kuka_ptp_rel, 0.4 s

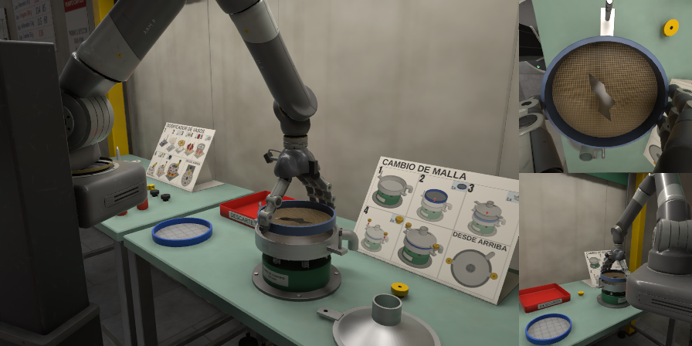R joints 74 36 33 116 -43 42 -6, 399 -349 176, 2 -1 -100, 91 -41 2, 152, tips 0 -110 164, 30 105 167, 0 109 166, -30 105 168. Torso joints 865. Base. Camera -536 -652 542, 89 38 -25, 39 -92 -2

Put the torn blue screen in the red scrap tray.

PTP_REL {A1 -4.15, A2 -5.16, A3 2.82, A4 -3.54, A5 4.05, A6 9.13, A7 6.31}
SET_middle({middle_x 0.0, middle_y -1.2, middle_z 0.8})
